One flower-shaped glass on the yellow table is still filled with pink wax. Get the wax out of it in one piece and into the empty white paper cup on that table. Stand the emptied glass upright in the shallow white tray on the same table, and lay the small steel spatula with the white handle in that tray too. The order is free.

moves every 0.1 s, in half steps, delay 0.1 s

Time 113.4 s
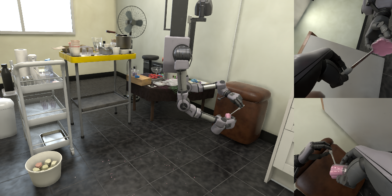C520 R671671615523507597597492477032t514523624i523570625m505570624r488543555l472540551e567629577 L698651629563566460504549587011t515468623i521442624m505442625r488457556l472460551e591626676

R500500500498500499500i500482494m499481492 L496500505496496499500
R499498502497502498500i500482494m499481492 L492502517488488496500
R496498502494508498500t506539483i500482495m499481492 L485506526484480495500
R492498507496512499500i500482495m499481492 L481508531481476495500
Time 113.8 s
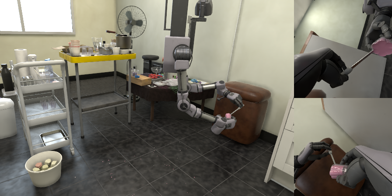C520 R671671614525508597597490476032t514523624i523570625m505570624r488543555l472540551e566629578 L697651631567563460500553585011t515468624i521442624m505443624r488457556l472460551e586628678

R492498507497514500500i500482495m499481492 L481508528481474498500
R493498505497516500500i500481494m499481492 L482512526483472499500
R495496503496516499500i500481494m499481492 L486512522484472500500
R495496503496516499500i500481494m499481492 L484514518488472503500
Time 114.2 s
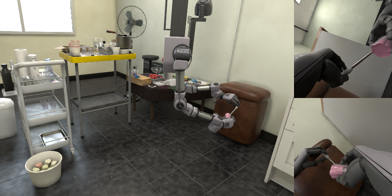C520 R670671616535511593594490466032t514524624i523570625m505570624r488543555l472540551e559630582 L694653638574558466485563576011t515468624i521442624m505443624r488457556l472460551e575629681

R495498503496516499500i500481495m499481492 L482516514489472504500
R495498503496514499500t506538484i500481495m499481492 L481516508492474504500
R495498503496512499500i500481494m499481492 L485514503492482501500
R499496502495508496500i500481494m499480492 L492512497494494498500t507464483i499517493
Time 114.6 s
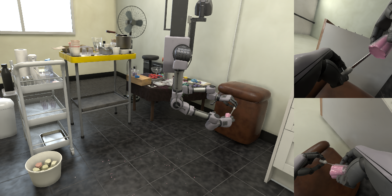C520 R669671616543513589590488458032t515524624i523570625m505571624r488543555l472540551e556629585 L691656640578558475471568568011t515468624i521443624m505443624r488457556l472460551e568629677

R502498501495502496500i500481494m499481492 L505508491498506499500
R506498499495494496500i500481494m499481492 L515500487503518502500
R505498497495490496500i500481494m499481492 L520496485506522505500
R507500495497492498500i500481494m499481492 L520496485508520503500
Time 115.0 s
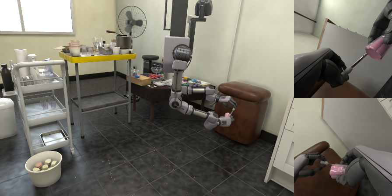C520 R669670616545515588589484457032t515524624i523570625m505570624r488543555l472540551e555629586 L690657639577558472473569567011t516468624i521442624m505443624r488457556l472460551e570629678

R502500497498492499500i500481494m499481492 L514496488506516502500
R498502499498494499500i500481495m499481493 L512496494506512502500
R497500500498494499500i500481495m499482493 L512494497505510504500
R500502500498494499500i500481495m499482493 L517494495505512504500
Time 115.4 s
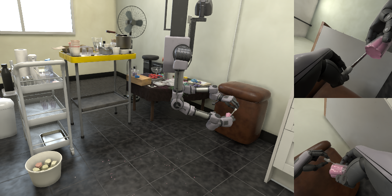C520 R670670615541516590590482461032t517524624i523571625m505570624r488543555l472540551e557629584 L693657636572561466480565573011t517468624i521442624m505444624r488457556l472460551e576629679

R501500498498492499500i500480495m499482493 L518494494503512502500
R504500498498492499500i500480495m499482493 L517494491504514501500
R501502498497490498500i500480495m499482493 L517494491504514501500
R497502500496490499500t502539483i500480494m499482493 L516496490505514504500t503464482m500513493
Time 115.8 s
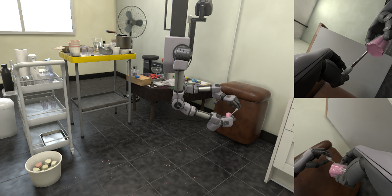C520 R670670615539516591591481464032t517524624i523571625m505570624r488543555l472540551e558630582 L696656635567564462485562577011t517468624i521442625m505444624r488457556l472460551e582629680

R500500500497490500500i500480494m499482493 L514498488505514504500
R503498500498492499500i500481495m499481493 L510498490505514504500
R504500498497492498500i500481495m499481493 L509498492503512502500
R504500498498494499500i500481494m499481492 L507500491503512502500
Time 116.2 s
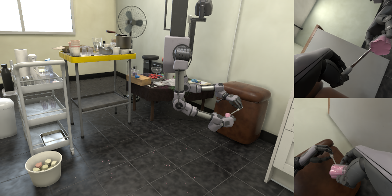C520 R670670615534517592593480470032t514524624i523570625m505571625r488543555l472540551e560630581 L699656633561567458492559581011t515468624i521442624m505443624r488457556l472460551e590627681

R503500500498494499500t506538484i500481495m499480492 L506500492503512502500
Ri500481495m499480492 L502502494502510504500
R503498500498496499500i500481495m499480492 L502502497502506504500
Ri500481494m499480492 L501502498502504501500
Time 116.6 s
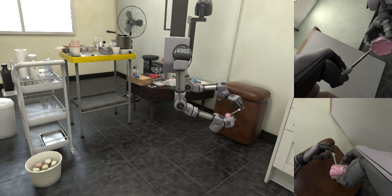C520 R670670615531519593594478473032t514524624i523570625m505571625r488543555l472540551e562629579 L700656631556569454497557582011t515468624i521442624m505443624r488457556l472460551e595626681

Ri500481494m499480492 L500500497
Ri500482494m499480492
Ri500482494m499481492
Rt507539483i500482494m499481492
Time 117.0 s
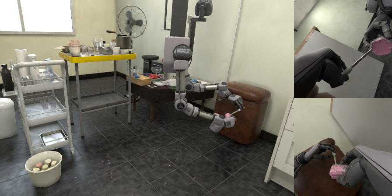C520 R670670614530519594594478475032t514524624i523570625m505570625r488543555l472540551e562629579 L700656631555570454498556583011t515468624i521442624m505443624r488457556l472460551e596626681

Ri500482494m499481492
Ri500482495m499481492 B498499500
Ri500482495m499481492 B493494500
Ri500482495m499481493 B486487500
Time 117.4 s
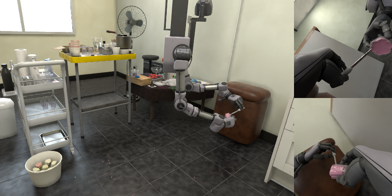C520 R670670615530519594594478475032t514523624i523570625m505570624r488543555l472540551e562629579 L700656631555569454498556583011t515468624i521442624m505443624r488457556l472460551e596626681

Ri500482494m499481492 B477479500
Ri500482494m499481492 B469473500
Ri500482494m499481492 B462467500
Ri500482495m499481492 B457463499
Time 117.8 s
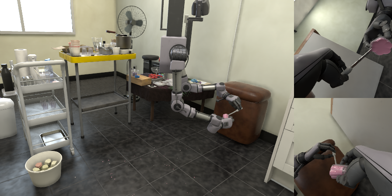C520 R659670607530519594594478475032t514523624i523570625m505570624r488543555l472540551e548629569 L689656623555569454499556583011t515468624i521442624m505443624r488457556l472460551e582626671

Ri500482495m499481492 B452458499
Ri500482495m499481492 B449455500
Ri500482495m499481493 B447453500
Ri500482495m499481493 B446453500
